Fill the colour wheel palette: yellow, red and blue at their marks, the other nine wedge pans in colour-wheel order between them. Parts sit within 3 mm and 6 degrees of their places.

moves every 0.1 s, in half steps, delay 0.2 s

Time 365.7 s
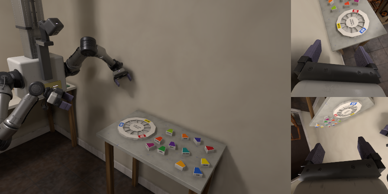C524 R401623495583552521477497597094e318660454 L467627601556557441418529450094e411557566

hold
Re489482485
Re471454463
Re461434452
Re461426452
Re463424457
Re467426464
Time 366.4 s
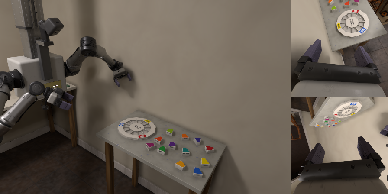C524 R401623495583552521478497597094e311648445 L466628601556557441418529450094e411557566

Re469424470
Re473426475
Re477426480
Re477430482
Re481428487
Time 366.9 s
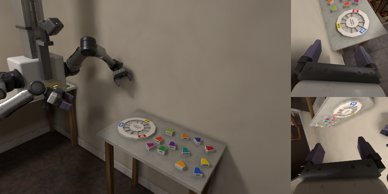C524 R401623495583552521478497597094e304628438 L467627601556557441418529450094e411557566

Re482432489
Re488434496
Re489436497 Le503496501
Re489436499
Re492438502
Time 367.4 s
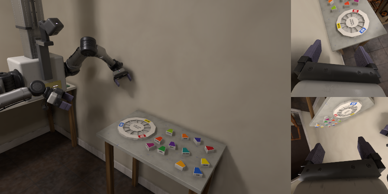C524 R401623495583552521477497597094e299610435 L467627601557557441418529450094e411556566

Re493440504
R500498500
hold
hold
hold
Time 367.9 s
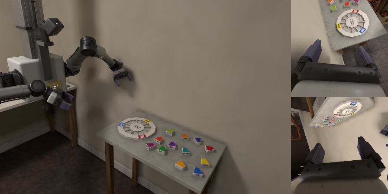C524 R401623495583552521477497597094e298599436 L466627601556557441418529450094e410557566

Le504508492
Le505524482
Le506536475
L498500501e505536475
L490484508501500502500e494500494
L476466516503500503500e482470508
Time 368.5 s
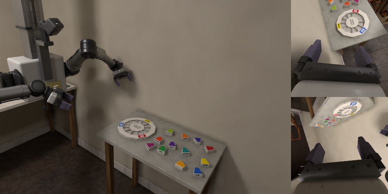C524 R401623495583552521477497597094e298599436 L466627601556557441418529450094e411563562

L458440531506498504500e466452511
L442422540506498506500e454444513
L431410546507498508500e442438517
L425406552507498508500e437440519
L423410553509498510500e450462508
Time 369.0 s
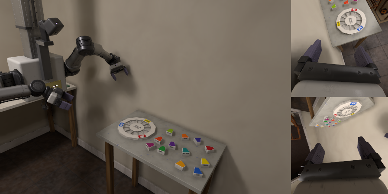C524 R401623495583552521477497597094e298599436 L456613608555562444418528451094e401551565

L423418548509498510500e473488496
L426424543509498510500e494502494
L428434543509498510500e500500500
L429442540510498511500e492490509
L430450538508498512500e488482514
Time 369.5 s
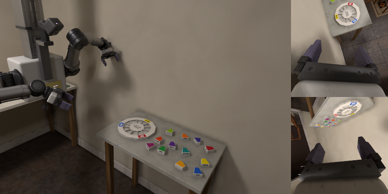C524 R401623495583552521477497597094e298599436 L436591621551570450417525451094e394546565

L433458535508498510500e489482516
L435466534509498510500e490484514
L437474531509498510500e492486513
L437482527509498510500e493486511
L440492524509500510500e495490510
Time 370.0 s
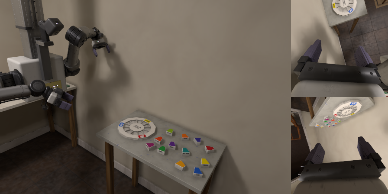C524 R401623495583552521477497597094e298599436 L417579630545579458416522451094e391541569

L442498521509500510500e497492509
L449504519509498510500
L458508514509498508500
L470510510506498506500e499498503
L479508507e511502503
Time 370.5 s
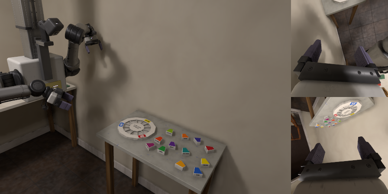C524 R401623495583552521477497597094e298599436 L402578636540585465415519451094e388539570

L489506504e511502503
L496502501501500502500
L500500500
hold
hold
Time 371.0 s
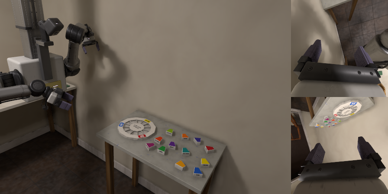C524 R401623495583552521477497597094e298599436 L398579637538587467415518451094e390539571

R500492500e500492500 L500492500e499492498
R500476500e500476500 L500476500e499476498
R500458500e500460500 L500460500e497462499
R500448500e500454500 L500450500e497458499
R500450500e500454500 L500450500e497458499
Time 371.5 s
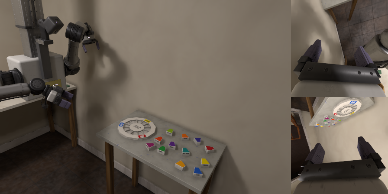C524 R401618495583552521477497597094e298594436 L398574637538587467415518450094e390535571

R500458500e500458500 L500458500e500458500
R500460500e500460500 L500460500e502458499
R500466500e500462500 L500466500e502460499
R500480500e500472500 L500480500e504468499
hold
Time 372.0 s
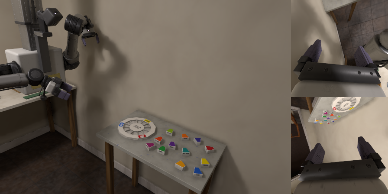C524 R401607495583552521477497597094e298583436 L398563637538587467415518451094e390523571

hold
R500500500
L500498500
hold
Le515506501
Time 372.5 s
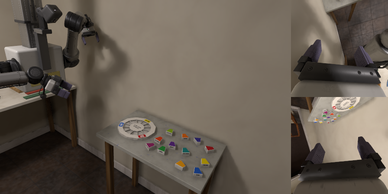C524 R401606495583552521477497597094e298581436 L398562637538587467415518451094e390522571

Le537514505
Le551520508
hold
Le516506503
hold
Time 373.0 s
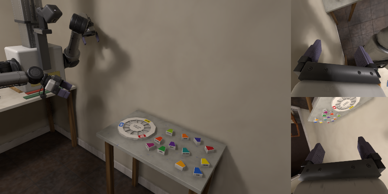C524 R401606495583552521477497597094e298581436 L398562637538587467415518450094e398525572

hold
hold
B503500503
B509500508
B517500514
B525500520
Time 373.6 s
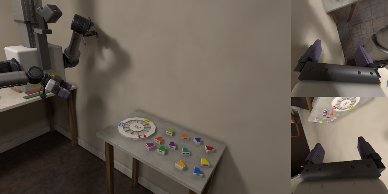C524 R402606495583552521477497597094e301581435 L398562637538587468415518450094e400525572

B533500526
B540499531
B546497536
B551496541
B556495545
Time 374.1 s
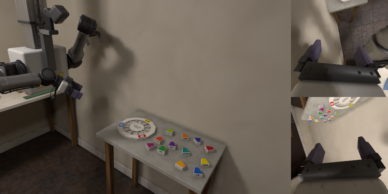C524 R423606494580552529468497595094e331581423 L407562635541587471420518443094e415525570

B561492548
B565488550
B568485553
B569483555
B569480556
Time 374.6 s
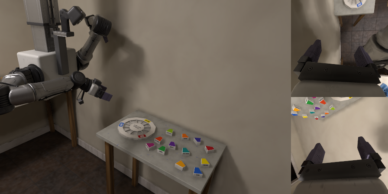C524 R462606492574552542452497588094e384581406 L421562628545587478431518429094e441525565

B568477555
B567474554
B564472554
B560471552
B555471549
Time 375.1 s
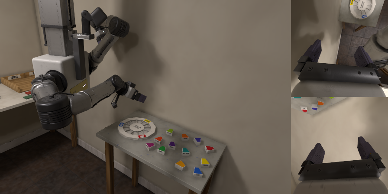C524 R503606493564552557435497576094e445581391 L435562617549587488447518417094e467525559

B550471546
B545471542
B539473537
B533476533
B527480528
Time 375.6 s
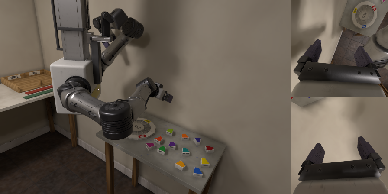C524 R534606495553552567423497564094e491581385 L445562606550587497463518409094e486525554

B521483522
B515487516
B509492510
hold
hold
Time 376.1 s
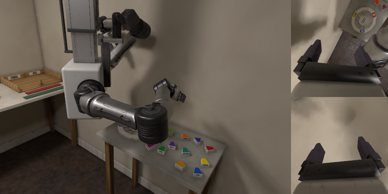C524 R547606496547552571418497557094e511581383 L449562599550587501471518406094e493525551

hold
hold
hold
hold
R508512491494504506465
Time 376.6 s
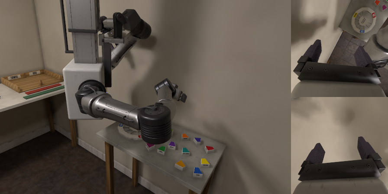C524 R547606497547552571417497556094e511581383 L449562599550587501471518406094e493525552

R517528482485510513500
R532548469475518521500
R545568458469526527500
R558586445464534531500e521494525
R563598435462540531500e525498532
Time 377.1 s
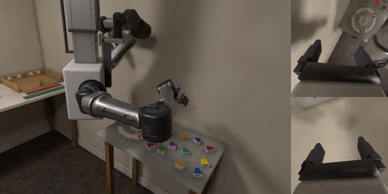C524 R552614492546566559424496565094e513580385 L449562599550587501471518406094e493525552

R566598432465542528500e525506532
R566598432472544524500e525518532
R569598433478544518500e525530530
R569598435483544512500e520534523
R567596436492542507500e518538522
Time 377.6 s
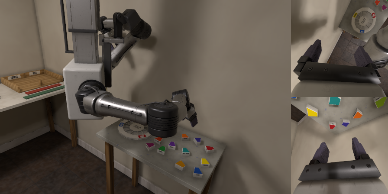C524 R570639475540590519453502588059e519583393 L449562599550587501471518406094e493525552

R566594438497542505500e514546517
R560584446503536501500e510546511
R551570458506530498500
R537550467508522498500
R527532479506514498500
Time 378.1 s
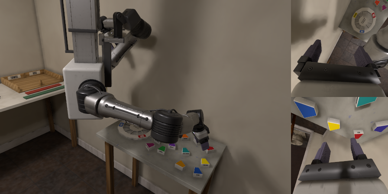C524 R587663459538593501487504599059e523595397 L449562599550587501471518406094e493525552

R515520489504508499500
R507510496
hold
hold
hold
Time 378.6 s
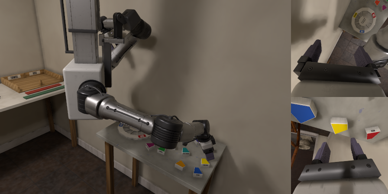C524 R592670455538592501497500600059e523598398 L449562599550587501471518406094e493525551

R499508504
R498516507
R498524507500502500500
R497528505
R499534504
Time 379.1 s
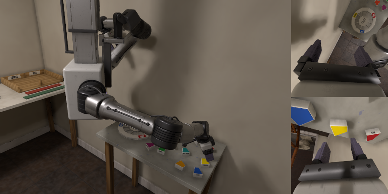C524 R592673456539592501498500600059e523600399 L449562599550587501471518406094e493525551

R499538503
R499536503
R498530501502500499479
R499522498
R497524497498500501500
